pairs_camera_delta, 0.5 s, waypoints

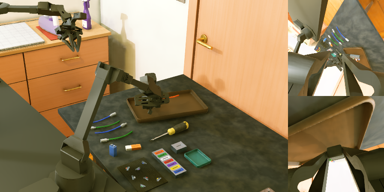R 23 43 1744, -12 28 95, -99 7 -15, 27. L -311 -214 1739, 37 91 -19, 52 -3 86, 27. Camera 1751, 2 -87 -49

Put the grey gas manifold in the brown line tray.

R: position x=+1 y=+29 z=+16 rotation rx=-0.4 ry=-0.2 rz=+0.5 grip=-10 | L: position x=+0 y=+0 z=+0
